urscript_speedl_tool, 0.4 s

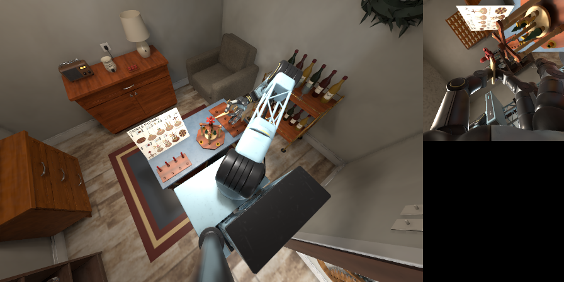R 126 860 743, -86 23 -45, 44 80 -42, 0, tips 0 -12 174, 30 95 176, 0 9 177, -30 94 176. Camera 1150, 0 87 49, 100 0 0

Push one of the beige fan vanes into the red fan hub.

speedl(in_tool([0.001, -0.001, 0.024, 0.00, 0.00, 0.00]), a=5)
rq_move(255)
set_thumb([0.000, 0.000, 0.000])
set_index([0.000, 0.000, 0.000])
set_middle([0.000, 0.000, 0.000])
set_ring([0.000, 0.000, 0.000])
